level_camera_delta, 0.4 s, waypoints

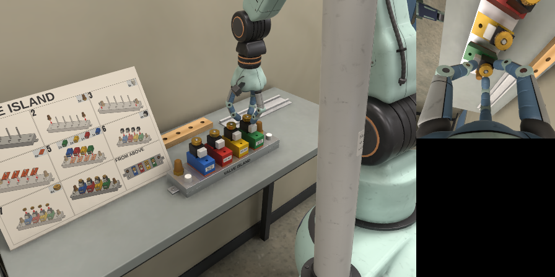R 97 470 852, 0 100 0, -57 0 82, 34, tips 0 -25 147, 22 12 147, -22 13 147. Base. Camera 586, -2 54 84, 100 3 0

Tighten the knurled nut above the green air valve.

R500500500500392500501i501500500m500500500 B500500500
